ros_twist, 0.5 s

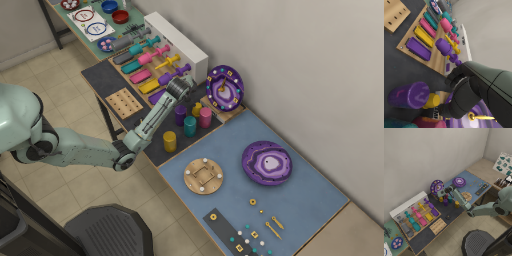R 718 96 125, 39 -19 -90, 46 89 1, 59, tips 19 17 148, 31 95 150, 8 96 150, -13 48 80. Base. Camera 131 -614 1210, 36 44 -82, 78 -63 1

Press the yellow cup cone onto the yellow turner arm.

twist: {linear: {x: 0.047, y: -0.029, z: -0.068}, angular: {x: 0.15, y: 0.29, z: -0.28}}
gripper: {position: 0.059}
thumb: {thumb_x: 0.000, thumb_y: 0.000, thumb_z: 0.000}
index: {index_x: 0.000, index_y: 0.000, index_z: 0.000}
middle: {middle_x: 0.000, middle_y: 0.000, middle_z: 0.000}
ring: {ring_x: 0.000, ring_y: 0.000, ring_z: 0.000}
cmd_vel: {linear: {x: 0.000, y: 0.000}, angular: {z: 0.000}}
